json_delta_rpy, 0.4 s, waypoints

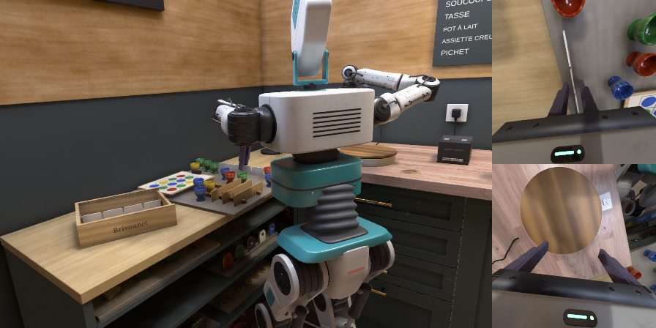R 338 -384 213, 0 0 -100, 0 100 0, 128. L 622 20 49, 17 11 -98, -54 84 0, 26. Base. Camera -813 595 457, 90 -37 -25, -39 -92 -5

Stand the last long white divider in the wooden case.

{"left": {"position": {"x": 0.1, "y": 0.1, "z": 0.4}, "grip": 0.02}, "base": {"forward": -0.1, "left": 0.0, "turn_left": 0.0}}
